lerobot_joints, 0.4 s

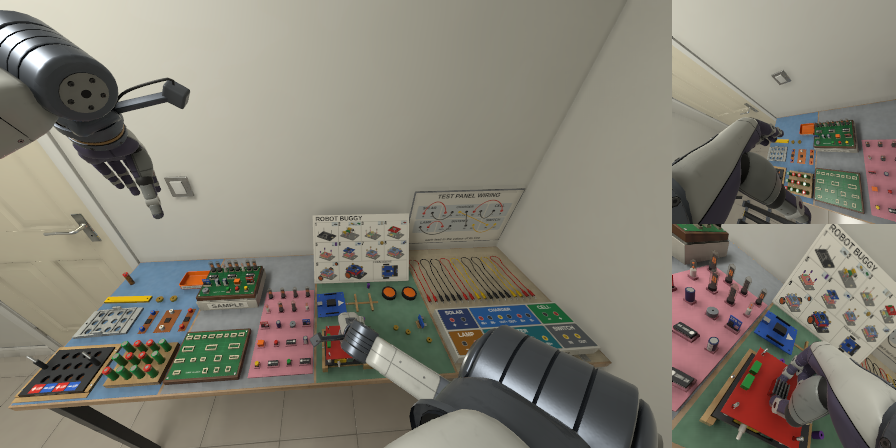R joints -17 25 -10 118 -10 -71 59, 406 -303 77, 5 3 -100, 83 -56 3, 9, tips 16 29 124, 16 62 126, 7 45 62, -10 43 56, -22 41 51. L joints 107 12 -74 78 68 -96 61, 614 -8 589, 0 0 -100, -100 0 0, 96, tips 15 12 123, 21 -106 124, 4 -106 125, -13 -107 122, -28 -104 102. Torso joints 858. Base. Camera 120 -53 787, 65 -50 -57, -61 -80 0
{"right_j1.pos": -16.9, "right_j2.pos": 25.1, "right_j3.pos": -10.4, "right_j4.pos": 118.3, "right_j5.pos": -10.2, "right_j6.pos": -71.3, "right_j7.pos": 58.7, "right_grip.pos": 10, "right_thumb_x.pos": 16.4, "right_thumb_y.pos": 29.2, "right_thumb_z.pos": 123.8, "right_index_x.pos": 16.4, "right_index_y.pos": 62.5, "right_index_z.pos": 125.5, "right_middle_x.pos": 6.7, "right_middle_y.pos": 45.0, "right_middle_z.pos": 62.3, "right_ring_x.pos": -10.0, "right_ring_y.pos": 42.7, "right_ring_z.pos": 55.7, "right_little_x.pos": -21.8, "right_little_y.pos": 41.4, "right_little_z.pos": 51.2, "left_j1.pos": 106.6, "left_j2.pos": 12.2, "left_j3.pos": -73.9, "left_j4.pos": 77.7, "left_j5.pos": 67.9, "left_j6.pos": -96.4, "left_j7.pos": 61.4, "left_grip.pos": 100, "left_thumb_x.pos": 15.1, "left_thumb_y.pos": 12.0, "left_thumb_z.pos": 123.1, "left_index_x.pos": 21.1, "left_index_y.pos": -105.7, "left_index_z.pos": 124.2, "left_middle_x.pos": 4.0, "left_middle_y.pos": -106.2, "left_middle_z.pos": 125.3, "left_ring_x.pos": -12.5, "left_ring_y.pos": -106.9, "left_ring_z.pos": 121.5, "left_little_x.pos": -28.1, "left_little_y.pos": -104.4, "left_little_z.pos": 102.2, "t1.pos": 858.4, "forward.pos": 0.0, "left.pos": 0.0, "turn_left.pos": 0.0}

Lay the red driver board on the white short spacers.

{"right_j1.pos": -17.0, "right_j2.pos": 24.7, "right_j3.pos": -10.6, "right_j4.pos": 116.7, "right_j5.pos": -10.8, "right_j6.pos": -69.8, "right_j7.pos": 59.1, "right_grip.pos": 0, "right_thumb_x.pos": 18.2, "right_thumb_y.pos": 46.6, "right_thumb_z.pos": 118.2, "right_index_x.pos": 18.6, "right_index_y.pos": 45.4, "right_index_z.pos": 119.4, "right_middle_x.pos": 6.7, "right_middle_y.pos": 45.0, "right_middle_z.pos": 62.2, "right_ring_x.pos": -10.1, "right_ring_y.pos": 43.0, "right_ring_z.pos": 55.6, "right_little_x.pos": -21.3, "right_little_y.pos": 40.8, "right_little_z.pos": 51.9, "left_j1.pos": 106.6, "left_j2.pos": 12.3, "left_j3.pos": -73.9, "left_j4.pos": 77.7, "left_j5.pos": 67.9, "left_j6.pos": -96.4, "left_j7.pos": 61.4, "left_grip.pos": 100, "left_thumb_x.pos": 15.1, "left_thumb_y.pos": 12.0, "left_thumb_z.pos": 123.1, "left_index_x.pos": 21.1, "left_index_y.pos": -105.7, "left_index_z.pos": 124.2, "left_middle_x.pos": 4.0, "left_middle_y.pos": -106.2, "left_middle_z.pos": 125.3, "left_ring_x.pos": -12.5, "left_ring_y.pos": -106.9, "left_ring_z.pos": 121.5, "left_little_x.pos": -28.1, "left_little_y.pos": -104.4, "left_little_z.pos": 102.2, "t1.pos": 858.4, "forward.pos": 0.1, "left.pos": 0.1, "turn_left.pos": 0.0}
